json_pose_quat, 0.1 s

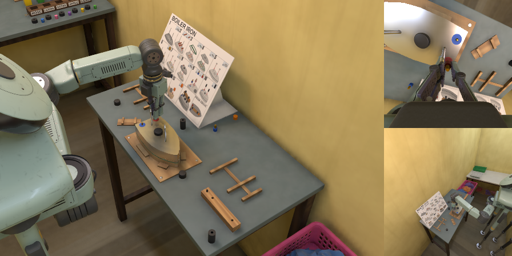R 630 271 106, 0 1 -100, -33 94 0, 13. Base. Camera 122 -726 1023, 41 62 -67, 83 -55 0
{"arm": {"position": [0.630, 0.271, 0.106], "rotation": [0.001, -0.167, 0.986, 0.002], "gripper": 0.013}, "base": [0.000, 0.000, 0.000]}

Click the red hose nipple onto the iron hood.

{"arm": {"position": [0.630, 0.271, 0.095], "rotation": [0.002, -0.167, 0.986, 0.002], "gripper": 0.008}}
